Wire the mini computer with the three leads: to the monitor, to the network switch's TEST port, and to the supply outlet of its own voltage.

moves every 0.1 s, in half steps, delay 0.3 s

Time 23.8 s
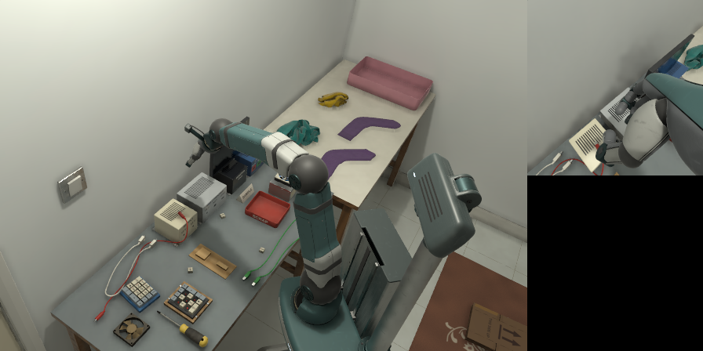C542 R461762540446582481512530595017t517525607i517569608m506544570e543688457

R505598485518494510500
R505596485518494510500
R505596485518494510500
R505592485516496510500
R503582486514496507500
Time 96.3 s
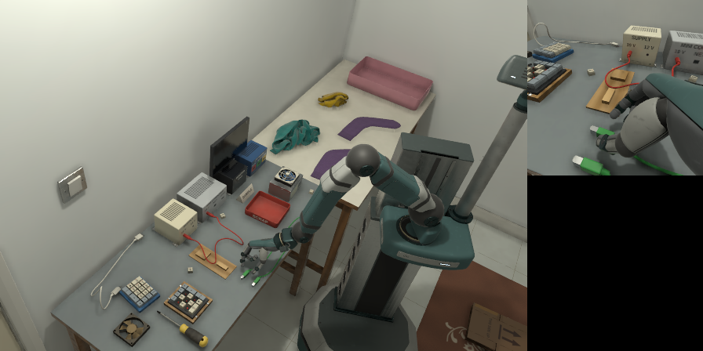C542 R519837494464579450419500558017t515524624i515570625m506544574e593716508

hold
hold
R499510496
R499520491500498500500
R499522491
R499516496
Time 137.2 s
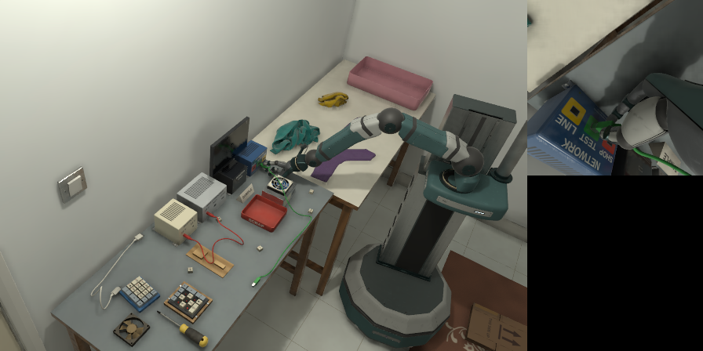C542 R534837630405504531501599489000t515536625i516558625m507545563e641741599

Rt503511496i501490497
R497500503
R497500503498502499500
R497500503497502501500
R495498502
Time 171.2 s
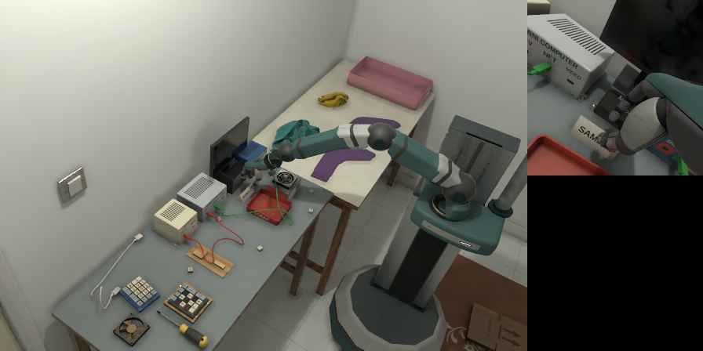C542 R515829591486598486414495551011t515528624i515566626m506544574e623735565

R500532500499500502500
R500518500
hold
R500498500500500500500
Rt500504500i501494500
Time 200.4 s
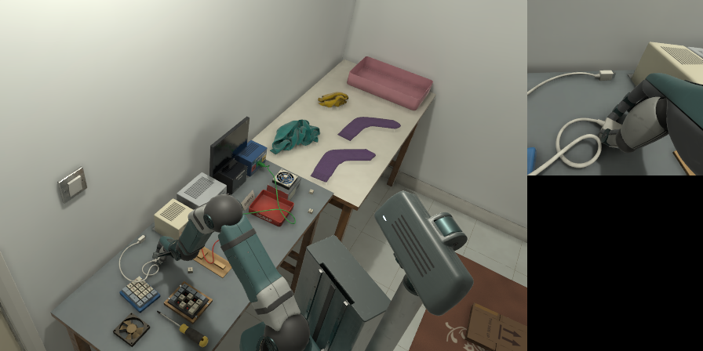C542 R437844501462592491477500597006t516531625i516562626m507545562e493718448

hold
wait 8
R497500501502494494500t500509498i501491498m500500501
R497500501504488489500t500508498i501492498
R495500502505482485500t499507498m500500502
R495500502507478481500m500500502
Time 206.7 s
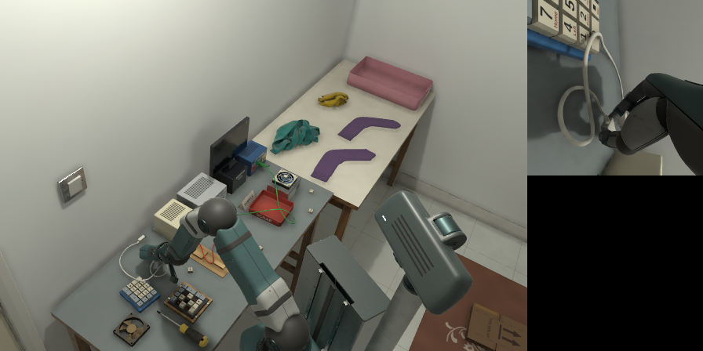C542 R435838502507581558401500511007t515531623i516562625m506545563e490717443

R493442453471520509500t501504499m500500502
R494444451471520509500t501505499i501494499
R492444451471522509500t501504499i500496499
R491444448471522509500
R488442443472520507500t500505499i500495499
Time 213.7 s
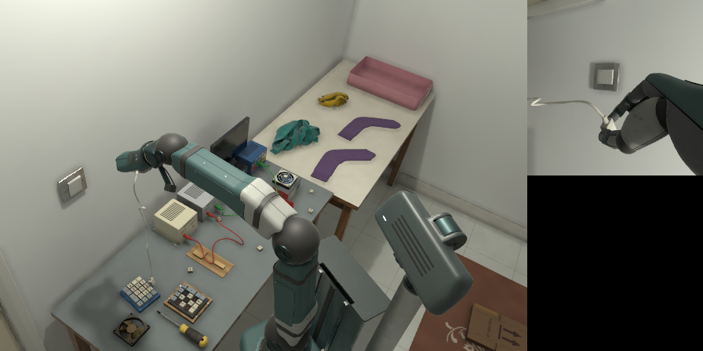C542 R433717482499578563400503494007t515532624i515562625m507545563e532682400

hold
hold
hold
hold
hold
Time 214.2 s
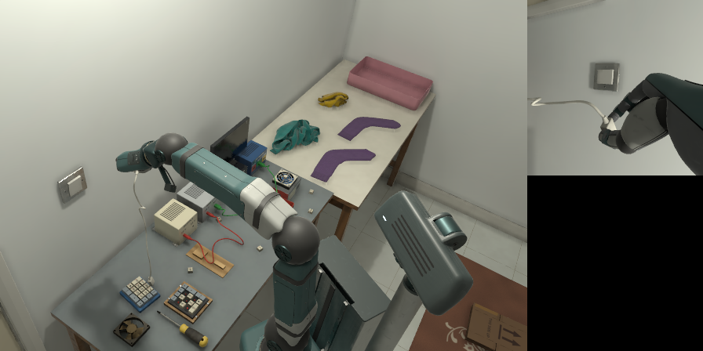C542 R433717482499578563400503494007t515532624i515562625m507545563e532682400

hold
hold
hold
hold
hold
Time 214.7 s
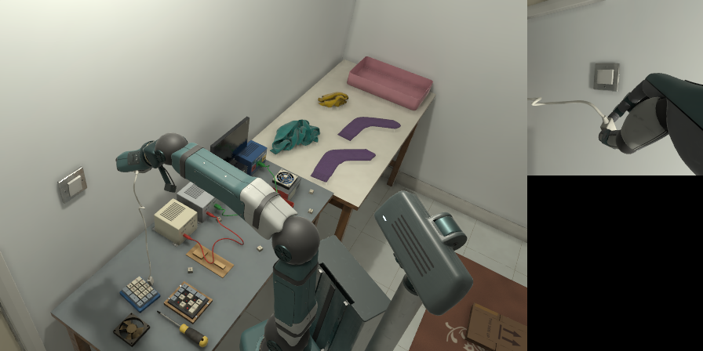C542 R433717482499578563400503494007t515532624i515562625m507545563e532682400

hold
hold
hold
hold
hold
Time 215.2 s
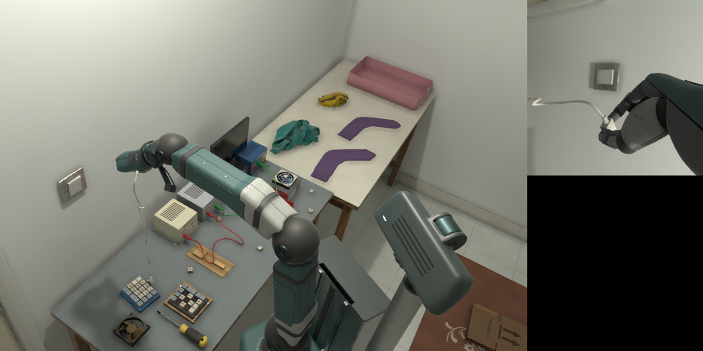C542 R433717482499578563400503494007t515532624i515562625m507545563e532682400

R489498513
R476496526500502500500
R469496534
R469494534
R472494531500502500500t500508498i501492498
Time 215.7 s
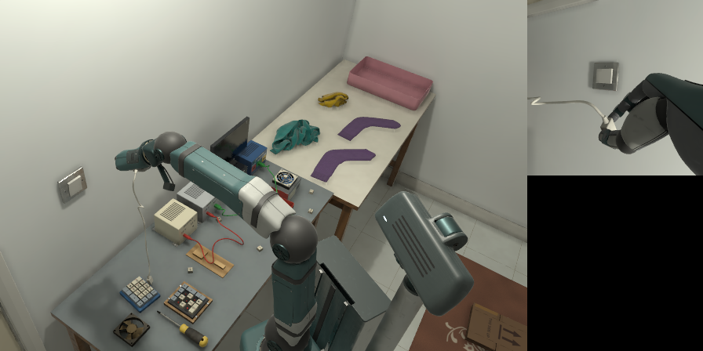C542 R431716484499578563400504494007t515532624i515562625m507545563e530683401

R472496531t500507498
R472496532
R472496532t501508498
R472498531500502500500t501507499
R477504530499502502500t501508498
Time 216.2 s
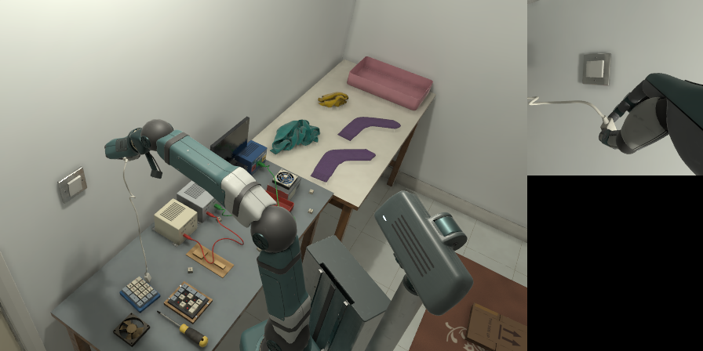C542 R423715493500578563400504496007t515532624i515562625m507545563e521685409

R492514523499504502500t501507498i501493498
R507524511497506503500
R515528505497508503500
R515530505497506503500
R515532505495508502500
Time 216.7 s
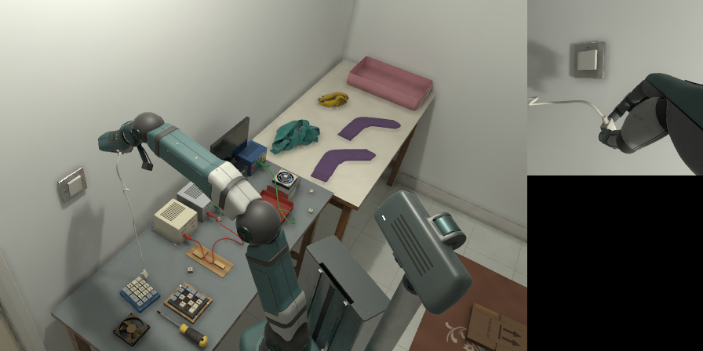C542 R418717500502579562400503498007t515532624i515562625m507545563e513689416

R516530503493508502500
R521530505492510504500
R526532509492514506500
R536536513487518506500
R543540515485524507500
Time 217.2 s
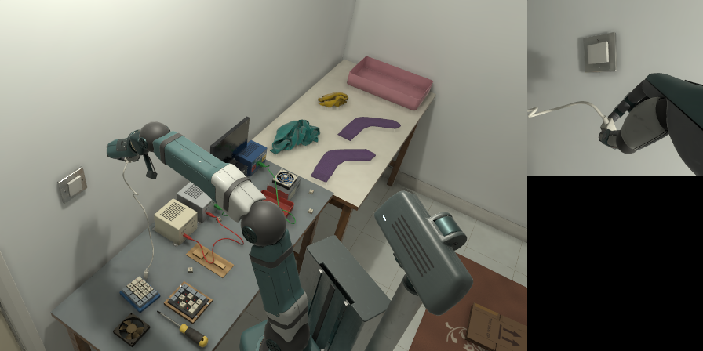C542 R422726501504582557400501506007t515532624i515562625m507545563e516688415

R548544519484526509500
R551544518484528509500
R550544520482528509500
R550544520484528509500
R550546522483530511500
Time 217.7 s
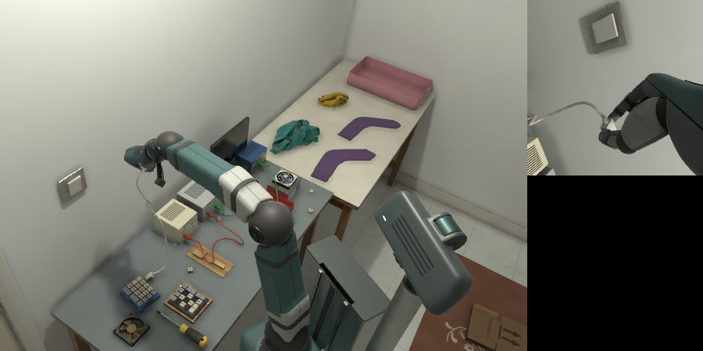C542 R433737505508589545404495527007t515532624i515562625m507545563e519686414

R548546519483530511500
R546544520485530512500
R545544522487530512500
R543544522486530514500
R543546522486532514500
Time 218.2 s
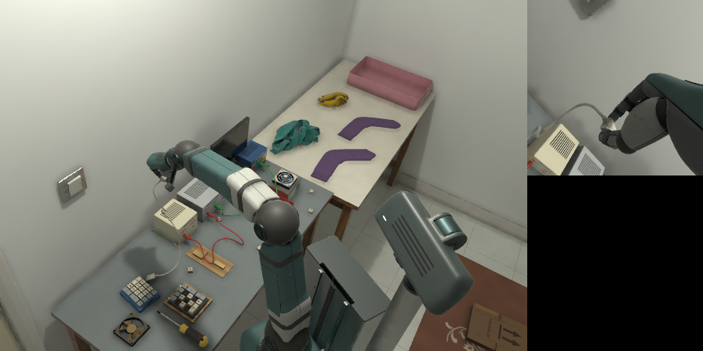C542 R446750509509596528416493553007t515531624i515562625m507545563e522686415

R543546522486530514500
R541544521487530512500
R539544520487530512500
R539544520488530515500
R541546521488532515500
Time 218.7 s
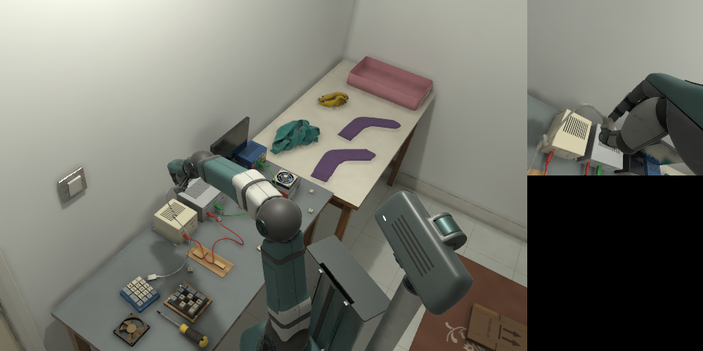C542 R457763514502599513436491576007t515531624i515562625m507545563e524686417

R541544521489530513500
R539544520491530514500
R538540520491528514500
R531532513492522510500
R522522510495516507500
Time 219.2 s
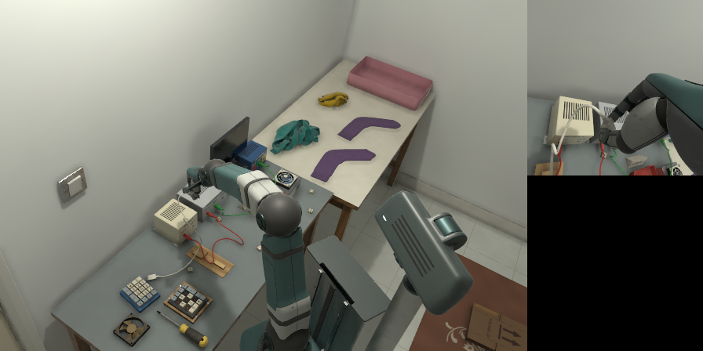C542 R467775519490600503462494592007t515531624i515562625m507545563e524688422

R513512507
R506504502
R502500501500500500500
hold
hold
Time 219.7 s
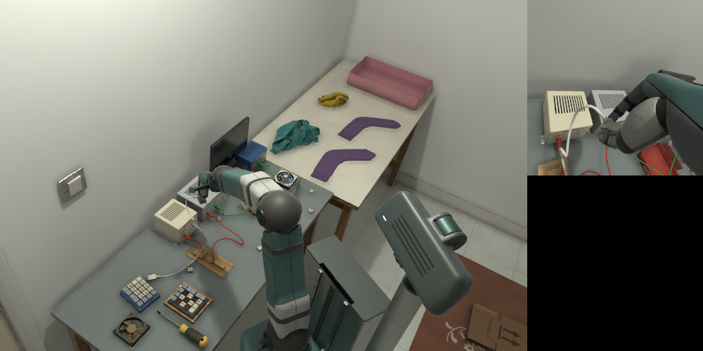C542 R473782522483599500477496597007t515532624i515562625m507545563e524689425

hold
R502500501 B500500497
B500500484
B500500464
R502500501 B500500449
B500500443
B500500446
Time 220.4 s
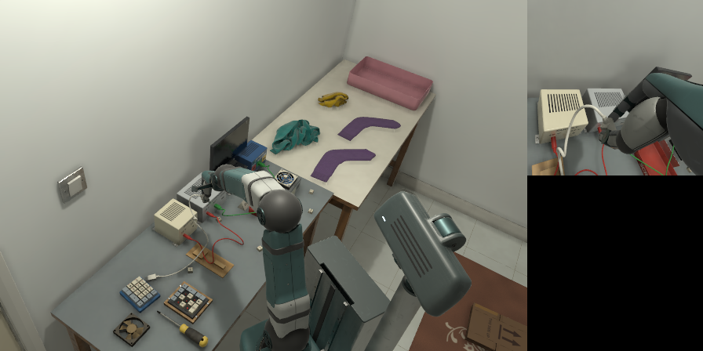C542 R477782525483599500480496598007t515531624i515562625m507545563e525689426

B500500457
B500500475
hold
R498500499
hold
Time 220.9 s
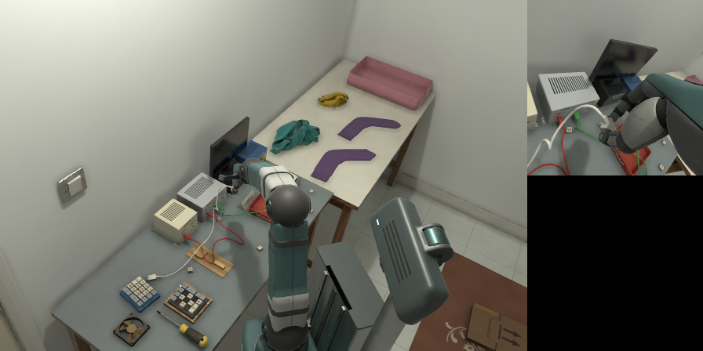C542 R501782537484599503499497600007t515531624i515562625m507545563e530689430

hold
hold
hold
R507518505507512511500
R516540510513526524500t501506499i501494499m500500501
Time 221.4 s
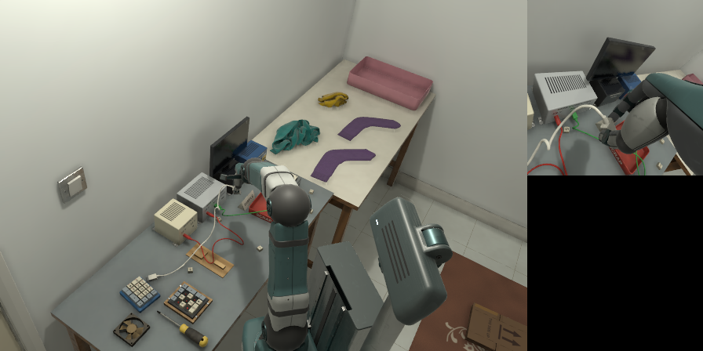C542 R501782537484599503499496600007t515531624i515562625m507545563e530689431

R523560512520538535500t501505499i501495499m500499502
R529576514525544545500
R532584518526546552500i501494498
R531586520528542554500t501506499i501493498
R531586520529538557500t501507498
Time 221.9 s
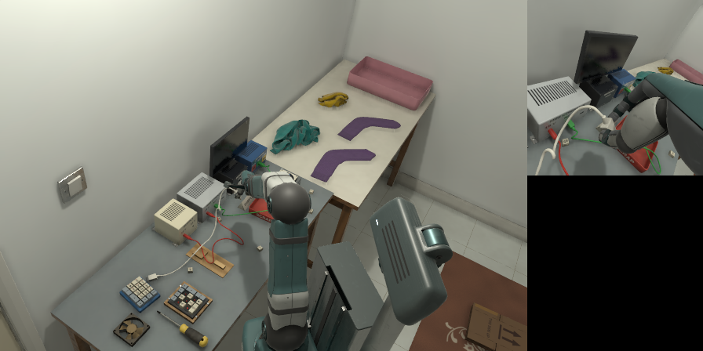C542 R504791540466592520523488597007t515531624i516562626m507545564e531690434

R532588518530536559500t501508498i501492498m500501499
R531594520530530559500t501509497
R528596518528524554500i501491497
R518596510521516541500m500500499
R511588504515510529500
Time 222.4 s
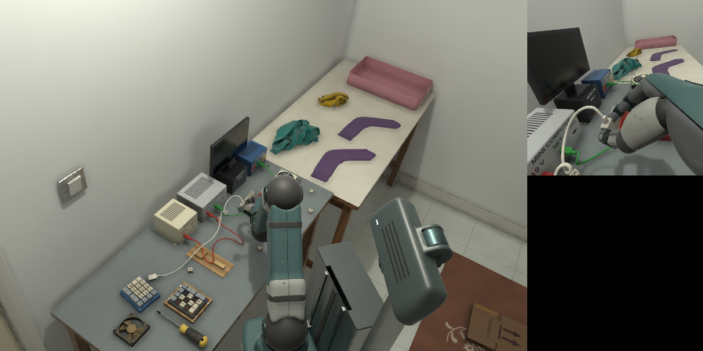C542 R511814546440556557563490577007t515532624i516562626m507545564e530706457

R506568500511506517500t501507498i501493498
R504548499506502508500t501505499i500496499m500500501
R503532499499502502500t501504499i500497499m500499502
R503522499495500496500m500499503
R505510498486498486500m500499503
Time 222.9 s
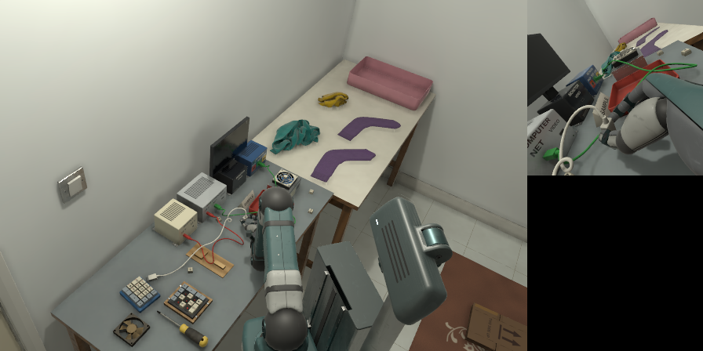C542 R514836549434527570573499569007t515531624i515562625m507545563e530736477

R508502496476496477500
R510500495467492467500
R510502497461486461500
R508504501460480456500i501495499m500500501
R509504503461476454500t500506499i501494499
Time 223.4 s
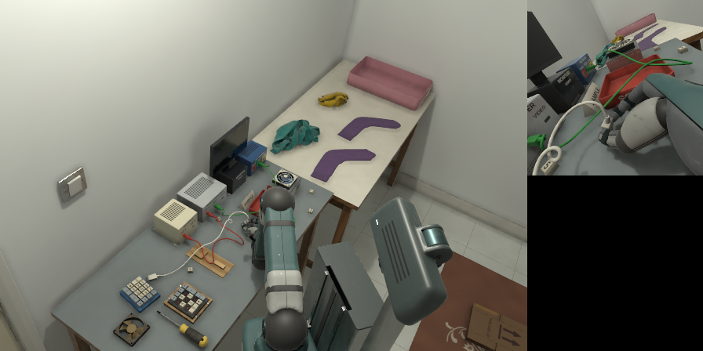C542 R516841548437543564571500570007t516531624i515563625m507544566e530736477

R510504508465470454500i501493498m500501499
R507502511469466455500t500507498i501492498m500501498
R505500510477468464500i501493498
R504500508484476473500t499504499i500496499
R502500505492486487500m500500501
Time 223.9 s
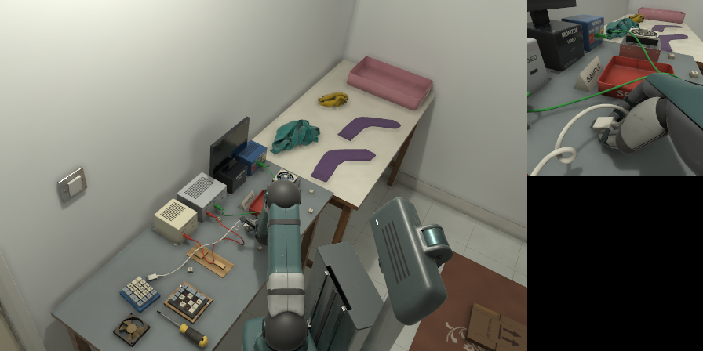C542 R519843547454584530553499585007t516531624i516562625m507544566e532722470

R501500503498496495500
Rt500506499i501495499
Rt500505499i501496499
Rt500504499
Rt500505499
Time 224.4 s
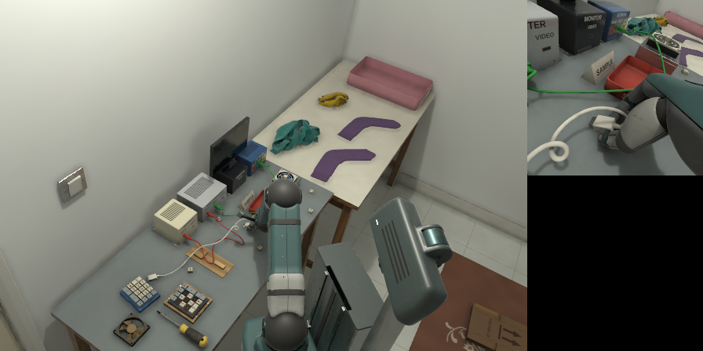C542 R519843548465592515539500592007t516530624i515562625m507544566e533720469

R503502499502502501500t500504499m500500501
R503502499502506505500
R501502498506510508500t499505499
R501504498510514514500t499506499i500494499
R501504496513518517500t500507498i500493498m500500499
R501506496512518519500t501508498i501492498m500500498
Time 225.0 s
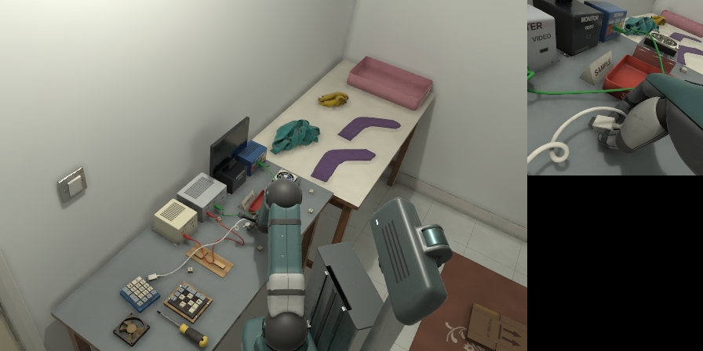C542 R520844548463591517542500591007t516530624i516562625m507544567e533720469

R503508499512518521500t501509498i501491497m500500498
R503508499512518519500i502490497m500500498
R501508498510514519500
R500508500508510513500
R500506500507506509500i501491498
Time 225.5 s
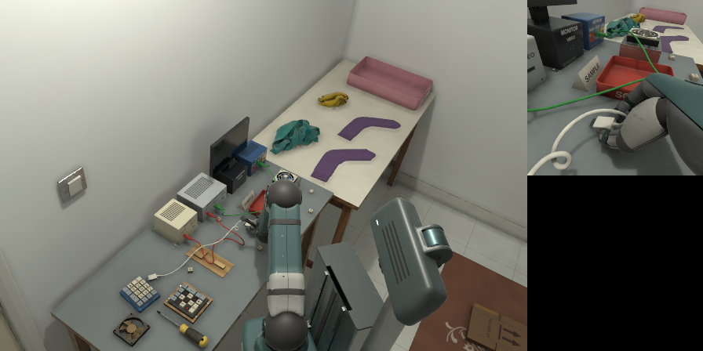C542 R520844548452581533556499583006t515531624i515562625m507544565e533722470

Rt500504499i500496499m499500502
Rt500499500i500501500m499499505
R500504500500500500500t500496500i500504499m499499509
Rt499495500
Rt499495500i499503500m500500505
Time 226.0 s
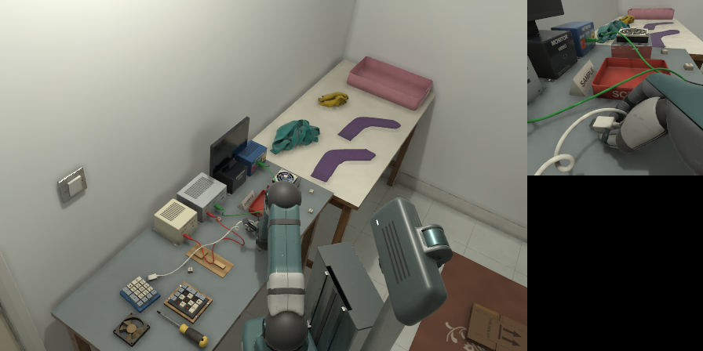C542 R519844548448574542562500579006t516532624i516562626m506544565e533724472

Rt498495501
Rt498495501i499502501m500500502
Rt498496501
R500504500
Rt497496500
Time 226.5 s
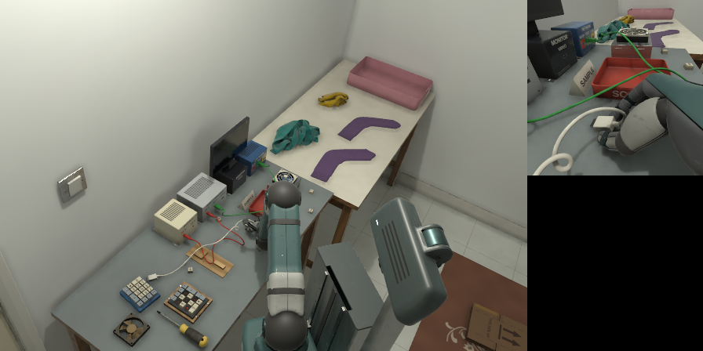C542 R519844548448574542562500579011t516528624i515566625m506543573e533725472

Ri499502500
hold
R500500500t497497501
R501494503t498499500i499500500
R501494503t500504499i501495499m500500499
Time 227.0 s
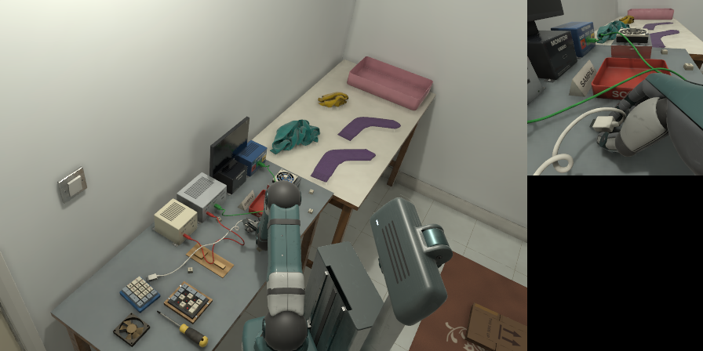C542 R520844548448574542562500578012t516527624i515566625m506543574e533725472

Rt501510498i501490498m500500497
R500498500t502510498i502490498m500500497
Rt500498501i499503501m500501501
Rt500501500i500499500m500500501
Rm500500498
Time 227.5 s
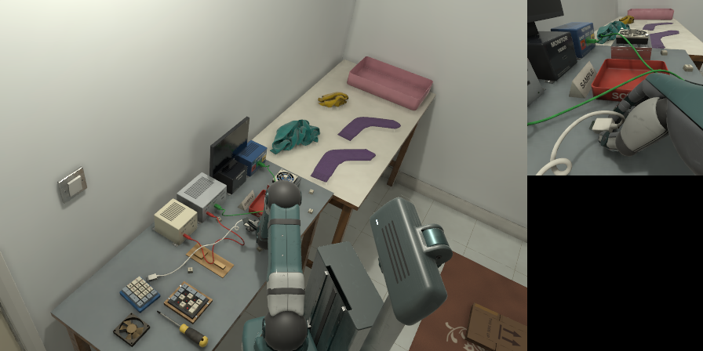C542 R520843548448574542562500579007t515530623i516562625m506543572e533724471

Rt500504499i500496499
Rm500500497
Rm500500497
hold
Rm500501498
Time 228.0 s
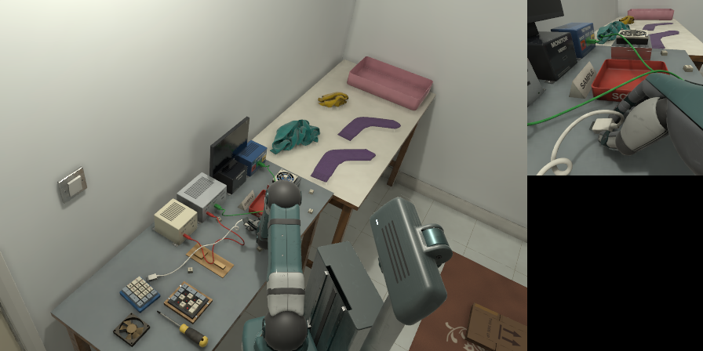C542 R520843548448574542562500579008t515530624i515562625m506543570e533724471

R500488500
R500470500
R500456500
R501448498
R500450500
R500456500
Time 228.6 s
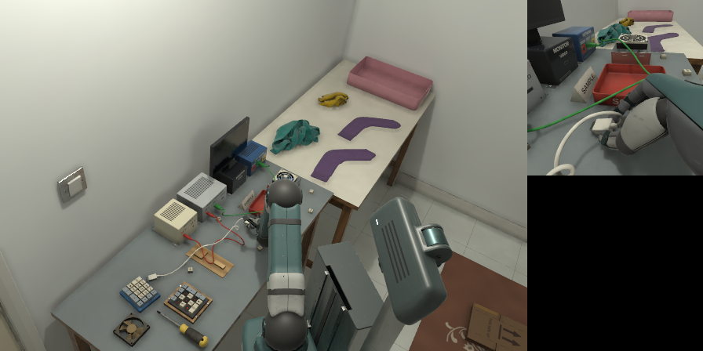C542 R520839548448574542562500579008t515530624i515562625m506544567e533721470

R498472499
hold
R499498502
hold
hold
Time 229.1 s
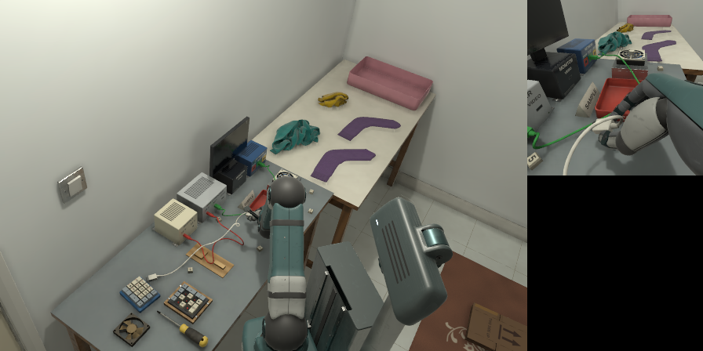C542 R520828548448574542562500579008t515530624i515562625m506544567e534712463

R486496516502498501500t501505499i501495499
R470492536504494499500t501506499i501494499m500500498
R460494552506492500500i501493498m500500497
R453496560509494503500t501507499
R455504554514498509500t501509498i501492498m500500497
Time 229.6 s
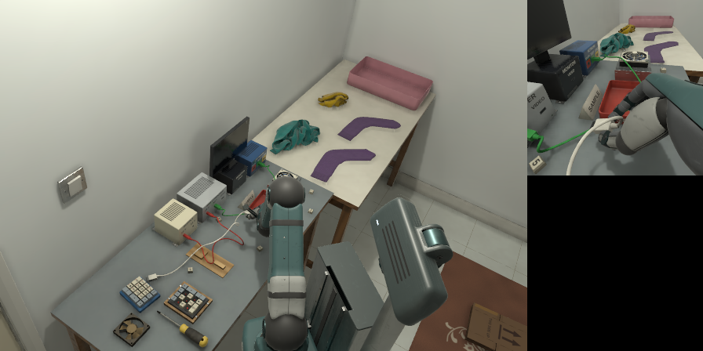C542 R518827551447574542561499579007t515530624i516562625m506544567e533713463

R462516542518502515500t501511497i501491497
R466526535521504520500t501513496i502489496m500501499
R470530530520506522500t501510497i502490497
R477526522516504521500t501512497i502489497
R484518516512504515500t500510497i501490497
